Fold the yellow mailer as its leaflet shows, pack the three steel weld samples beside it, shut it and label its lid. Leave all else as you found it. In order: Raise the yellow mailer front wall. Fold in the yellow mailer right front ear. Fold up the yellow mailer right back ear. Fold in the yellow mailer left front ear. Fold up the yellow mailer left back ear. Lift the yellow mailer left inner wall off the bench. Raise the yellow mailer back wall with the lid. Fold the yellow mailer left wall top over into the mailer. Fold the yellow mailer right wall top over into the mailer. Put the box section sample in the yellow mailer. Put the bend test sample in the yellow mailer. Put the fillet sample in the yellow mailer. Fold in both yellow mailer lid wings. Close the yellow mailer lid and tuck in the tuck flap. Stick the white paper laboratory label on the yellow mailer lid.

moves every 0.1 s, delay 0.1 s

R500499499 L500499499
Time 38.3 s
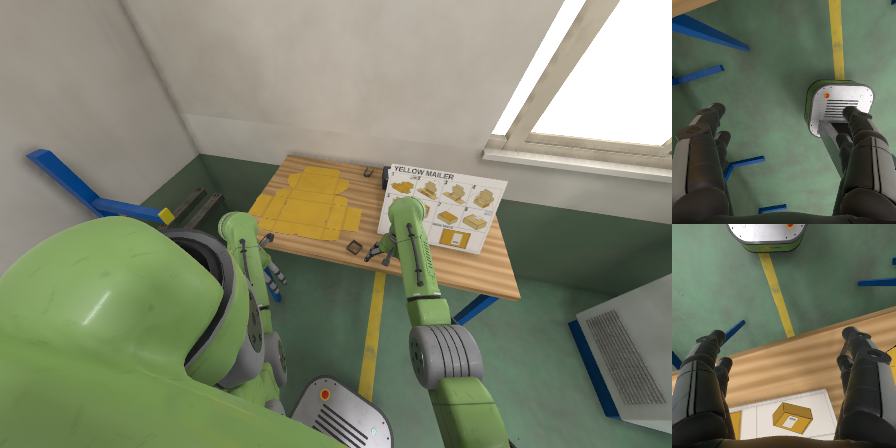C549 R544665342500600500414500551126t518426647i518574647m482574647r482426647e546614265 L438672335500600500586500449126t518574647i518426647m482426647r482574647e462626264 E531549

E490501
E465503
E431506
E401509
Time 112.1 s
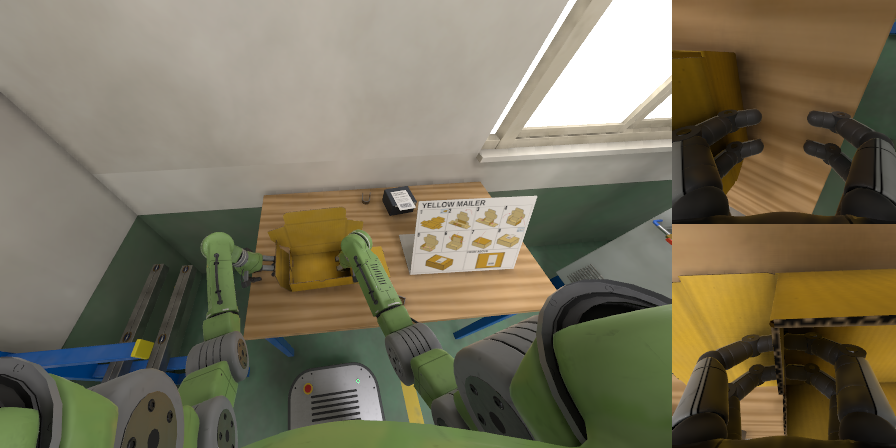C553 R513706349497597523401500487000t518492630i518506630m482507629r482493629e541636262 L436698337535593510408536487044t518530631i518470631m482470630r482530631e440635258 E493553

L527479503
L529479503500500500500i500499500
L534486504500500501500
L538496505499500503500i500497500
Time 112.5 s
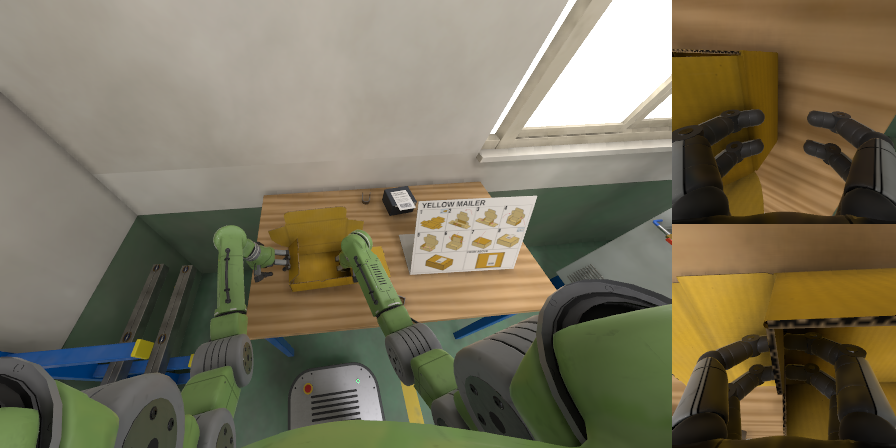C553 R513706349497597523401499487000t518492630i518506630m482507629r482492629e540636262 L449691339535593511408536487042t518530631i518473630m482470630r482530631e443634257 E493553

L536504504499500505500t500496500i500500502m500502501r500497500
L525510502500500508500t500494500i500502503m500503502r500495500
L509513500502499511500m500504501r500495500
L500513499501499512500t500496500i500503503m500505500r500495500
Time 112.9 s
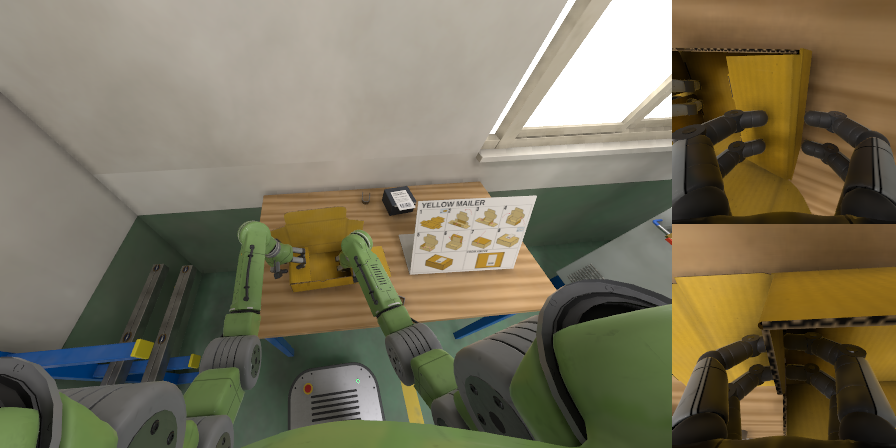C553 R513706349496597523401499487000t518492630i518506630m482507629r482492629e540636262 L460692341525596511404526487032t518525631i518477629m482474631r482526631e447634257 E493553

Rt500512492i499480487m499476480r499524479 L496513498500500512500t500497500i500497502m500505500r500495500
L496513498499500512500t500502500m500505500r500495500
L496514498499500511500m500505500r500495500
L496513499499500509500t500501500i500500501m500501500r500499500
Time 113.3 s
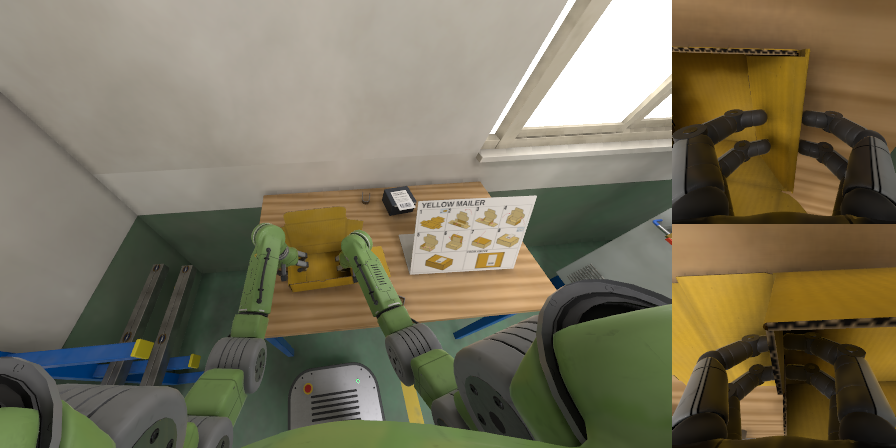C553 R513706349496597523401499487000t519492630i518505631m482507629r482493629e540636262 L458697341509599510401510486035t518526631i518475630m482478631r482521631e450635257 E493553

L496511499499500508500t500495498i500506498m500506498r500495498
Ri499481487m499476479r499524479 L496510498499500506500t500495498
L496510498499500505500t500495499i500506498m500506498r500496498
L495509498i500504499m500506499r500496499
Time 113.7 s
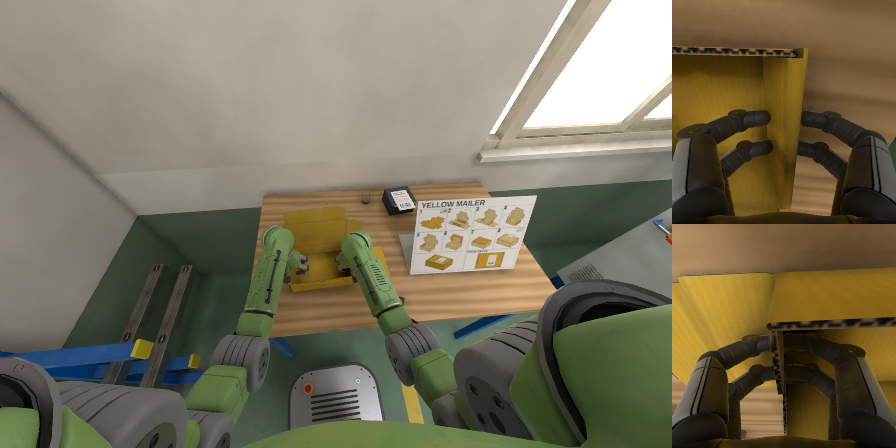C553 R512706349496597523401499487000t519492630i518505631m482507629r482493629e540636262 L457702341500600509401501486025t518521629i518480629m482481629r482517629e450636258 E493553

L496507498t500497499i500504499m500506498r500496499
L496508498500500501500i500505499m500507498r500495499
Ri499481487m499476479r499524479 L497508498t500498499i500506498m500508497r500495498
Ri499481487m499476479r499524479 L497508498t500498499i500507498m500509497r500494498
